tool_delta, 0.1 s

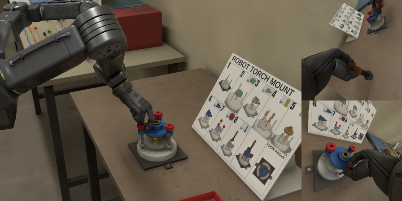R -42 596 999, 0 100 1, 90 0 -44, 18, tips 23 28 102, 23 55 105, 6 63 107, -8 36 47, -18 35 43. L -160 525 1406, 0 100 0, -90 0 43, 15, tips 13 -24 105, 19 -52 107, 4 -51 105, -10 -45 102, -23 -46 92. Base. Camera 715, -1 46 89, 100 2 0

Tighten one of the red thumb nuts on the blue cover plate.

R498500501500500500517t492487502i500510500m499505499r500498503l500499501 L500500499500500500485t502486496i498513495m500501499r500500500l500500500
